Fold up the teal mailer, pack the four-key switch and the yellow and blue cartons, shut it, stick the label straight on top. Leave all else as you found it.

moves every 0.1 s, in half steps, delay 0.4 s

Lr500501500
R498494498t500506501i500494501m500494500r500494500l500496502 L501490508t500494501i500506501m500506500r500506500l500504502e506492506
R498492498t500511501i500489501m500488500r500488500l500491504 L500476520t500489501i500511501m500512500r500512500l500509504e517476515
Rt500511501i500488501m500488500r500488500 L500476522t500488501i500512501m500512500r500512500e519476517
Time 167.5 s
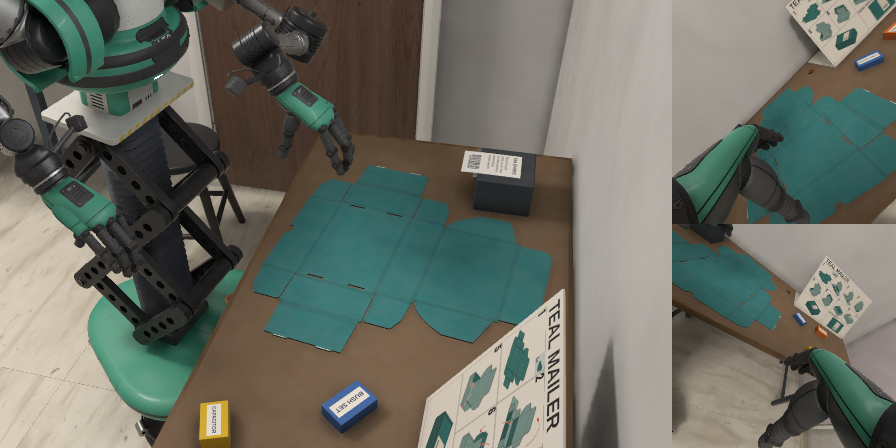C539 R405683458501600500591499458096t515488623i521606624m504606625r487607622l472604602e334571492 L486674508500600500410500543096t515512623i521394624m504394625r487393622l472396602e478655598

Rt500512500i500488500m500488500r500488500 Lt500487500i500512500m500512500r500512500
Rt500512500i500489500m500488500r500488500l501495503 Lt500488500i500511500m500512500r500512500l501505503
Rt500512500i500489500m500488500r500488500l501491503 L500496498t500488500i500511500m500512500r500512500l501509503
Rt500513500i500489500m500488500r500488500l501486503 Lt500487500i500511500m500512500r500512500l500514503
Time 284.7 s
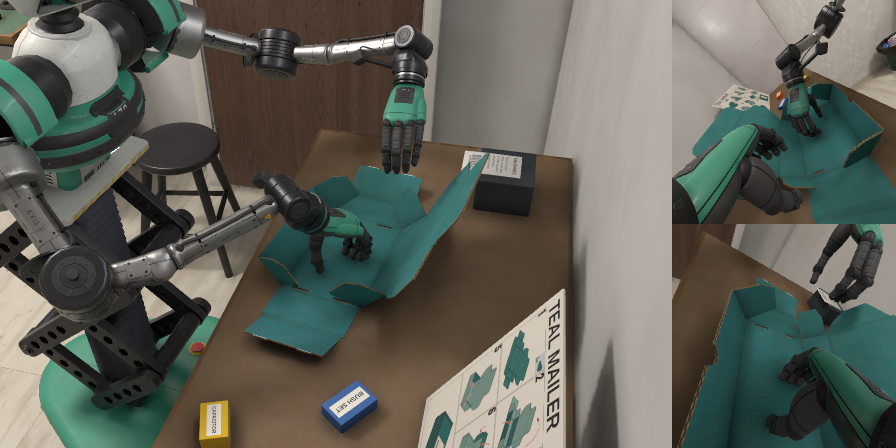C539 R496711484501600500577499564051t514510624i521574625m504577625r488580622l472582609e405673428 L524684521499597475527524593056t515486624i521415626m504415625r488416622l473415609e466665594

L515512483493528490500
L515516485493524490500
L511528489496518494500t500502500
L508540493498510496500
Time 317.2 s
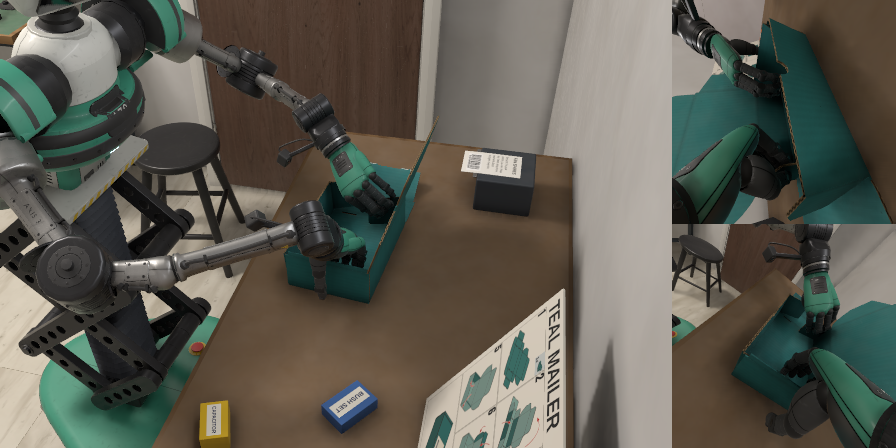C539 R494707466501600500535499594059t516513625i521583626m504589625r488599622l473584609e408667426 L516706513564576503492502600000t511461623i522450625m504448624r487447621l473451609e448683609

Rt500504499i499494499m500496500l500496500
Rt500504499i499493499m500497500
Rt500503499i499493499m500497499l500497500
Rt500503500i500493500m500497500l500497500
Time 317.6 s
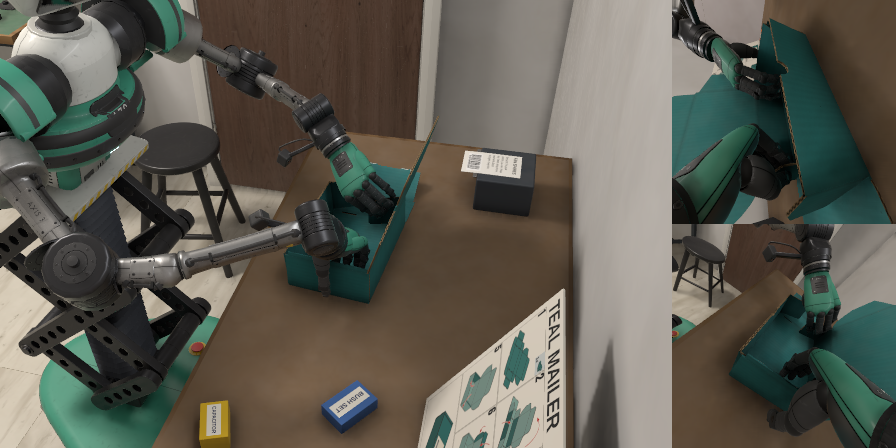C539 R494707466500600500534500594050t516517625i521580626m504584625r488599622l473580609e409667427 L516706513564576503492502600000t511461623i522450625m504448624r487447621l473451609e448683609

hold
R504504496i500493499
R502508496t500502500i500492499m500497500l500498500
R502510494t500502500l500498500
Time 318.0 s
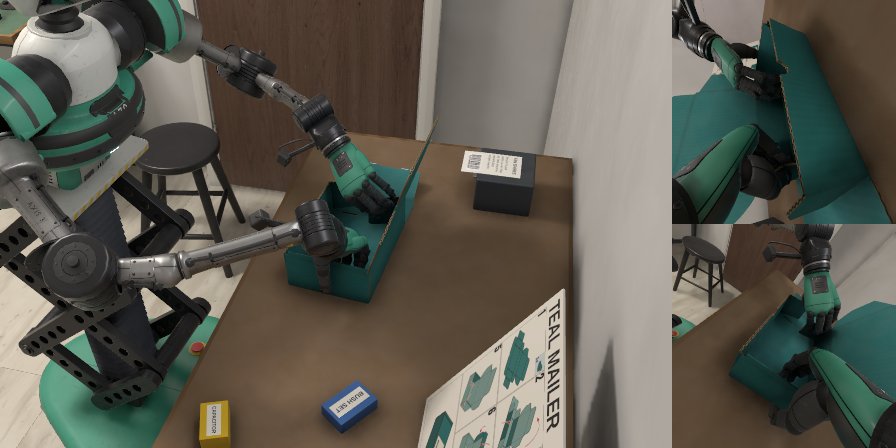C539 R494707466500600500534500594042t516521624i521578625m504580625r488599622l473576609e409667427 L516706514564576503493502600000t511461623i522450625m504448624r487447621l473451609e448683609

Rl500498500
hold
hold
hold
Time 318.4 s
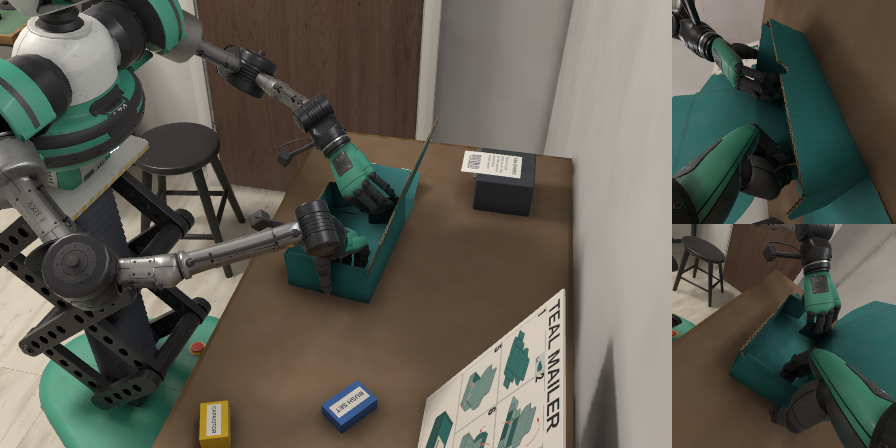C539 R494707466500600500534500594038t516524624i521576626m504577625r488599622l473574609e409667427 L516706514564576503493502600000t511461623i522450625m504448624r487447621l473451609e448683609

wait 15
R501506490
R499506486
R497506482
R499504482
R499504482
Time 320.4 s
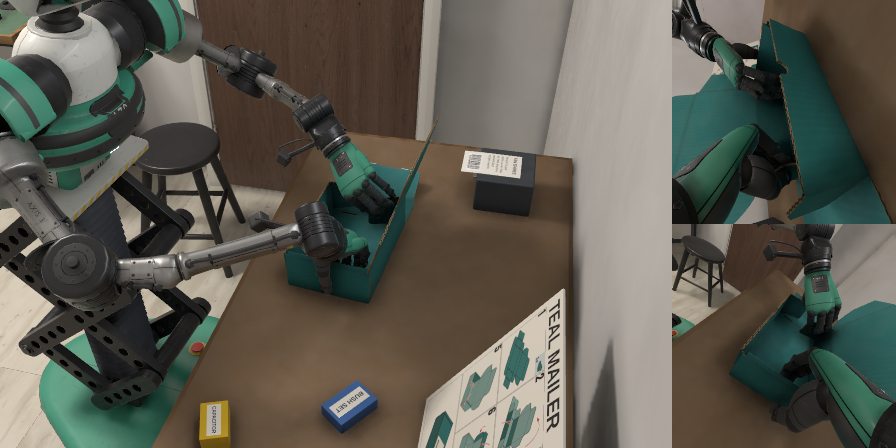C539 R494707466500600500534499594037t516525624i522576626m504577625r488599622l473572609e409667427 L516706514564576503493502600000t511461623i522450625m504448624r487447621l473451609e448683609

R496504480
R496504480
R497502482t500501500i499490499l500500499
R499502486t500502499i499490499m500496499r500499500
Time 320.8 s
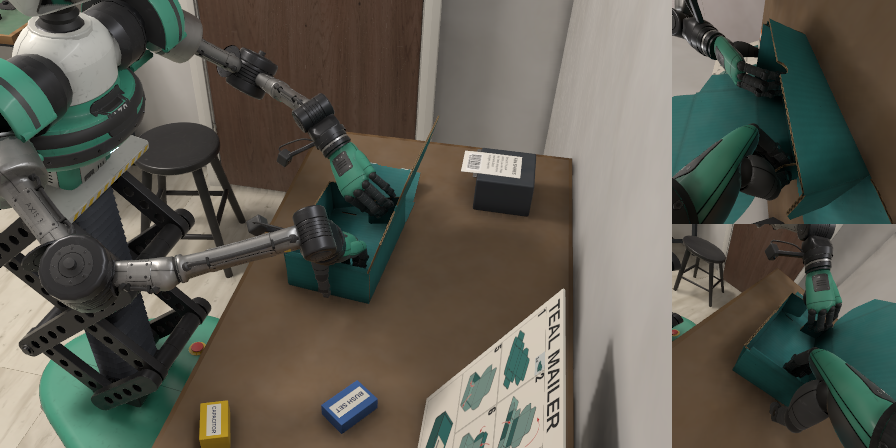C539 R494708464500600500534500594039t516525624i522579626m504579626r488599622l473573609e408667426 L516706514564576503493502600000t511461623i522450625m504448624r487447621l473451609e448683609

Rt500504499i500489498
Rt500504499i500488498l500499500
Rt500504499i500487498m500495499r500499500
R502502494t500504499i500487498
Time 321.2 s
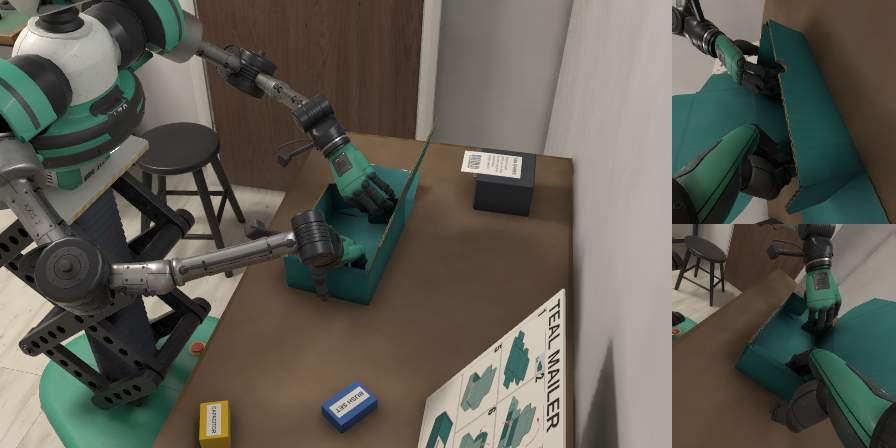C539 R493708462500600500534500594038t516526624i521579626m504579626r488599622l472574609e407667425 L516706513564576503493502600000t510461623i522451625m504448624r487445621l473451609e448683609

R504502498t500504499i500486498m500494499r500498500
R504500502t500505499i500485498m500493499l500499500
R504500504t500506499i500485498m500493499r500498500l500499500
R504500504t500506498i500484497m500493498r500498500
R504502506500500500500t500507498i499485497m500493498r500498500l500499500
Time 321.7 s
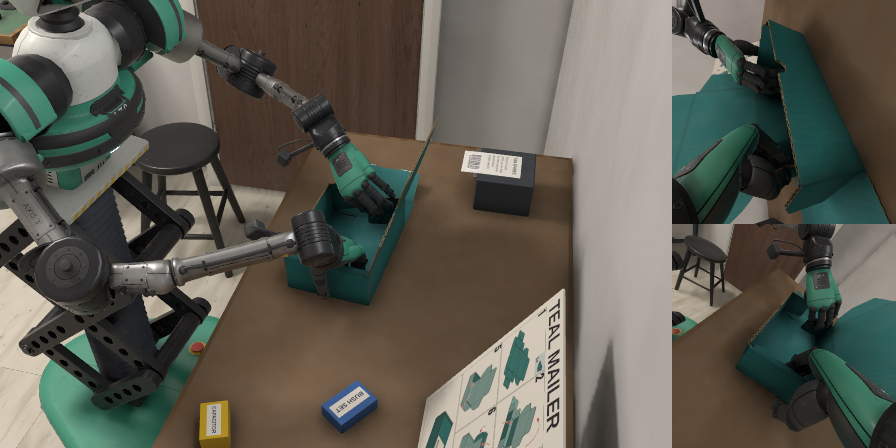C539 R493708462500600500534500594032t516531622i521578626m504578626r488598622l472573609e407667426 L516706513564576503493502600000t510461623i522451625m504448624r487445621l473451609e448683609

R506502506t501507498i499485497m500494499r500497500l500499500
R507500508t501509498
Rt501512496i500486497r500497500l500498500
Rt501516495m500497500r500497500
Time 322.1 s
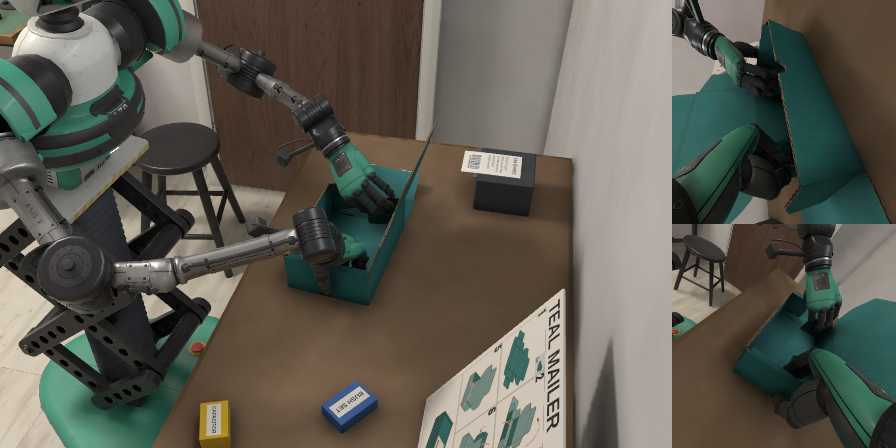C539 R494708464500600500534500594021t516536621i521571626m504572625r488595622l472572609e408667426 L516706513564576503493502600000t510461623i522451625m504448624r487445621l473451609e448683609

Rt501518493i500487496r500497500
Rt502520492i500486496m500497499r500497500l500499500
Rt502521492i499485496m500496499r500496500l500499500
Rr500496500
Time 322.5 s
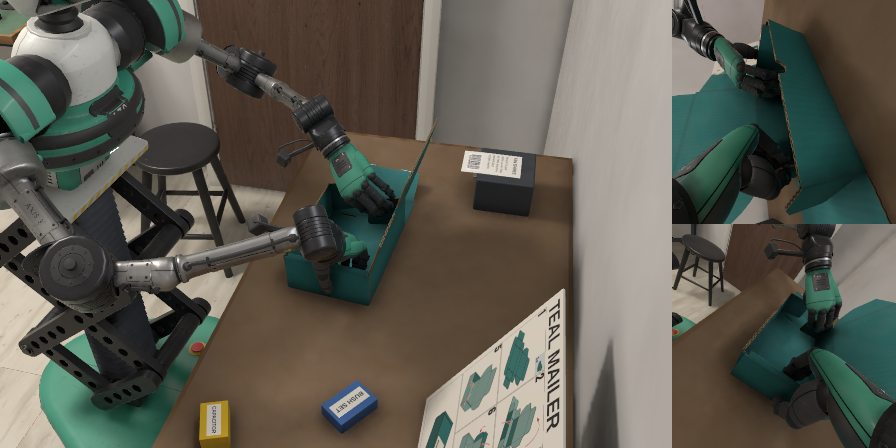C539 R494708465500600500534500594019t516534622i521567626m504569624r488592622l472571609e408667427 L516706513564576503493502600000t510461623i522451625m504448624r487446621l473451609e448683609

Rt502522491i499484495m500496499r500496500l500499500
Rt502524490i500483495m501495499r500496500l500499500
Rt502525489i500482495r500496500l500498500
Rt502526488i499482494r500496500
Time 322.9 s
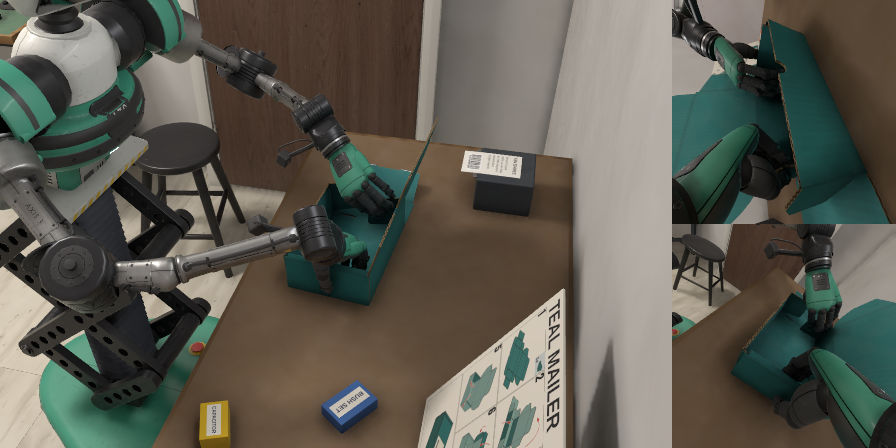C539 R494708465500600500534500594017t516535622i521567626m504568625r488588622l472569609e408667427 L516706513564576503493502600000t510461623i522451625m504448624r487446621l473451609e448683609

Rt503527488i499482494m500495498r500495500
Rt503527487i499481493r500495500l500499500
Rt503527487r500495499l500499500
Rr500495499
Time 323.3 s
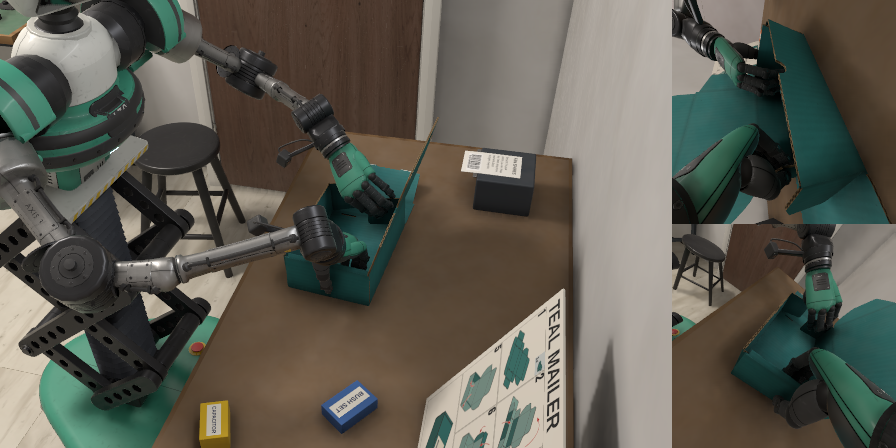C539 R494708464500600500534500594016t516535622i522566626m504567625r488583622l472568609e408667427 L516706513564576503493502600000t510461623i522451625m504448624r487446621l473451609e448683609

R504502502
R502500498r500496500l500499500
R502500494
R500502494
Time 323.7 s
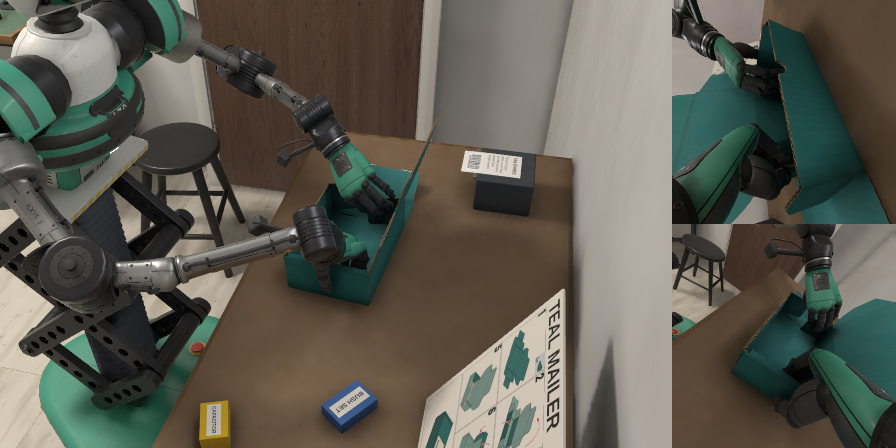C539 R494708464500600500534500594015t516536622i521566626m504567625r488577621l472567609e408667427 L516706513564576503493502600000t510461623i522451625m504448624r487446621l473451609e448683609

R502502494i499478493m500492498r500497500l500499500
hold
hold
R502500500t502522490i498477492m500491497r500497500l500499500
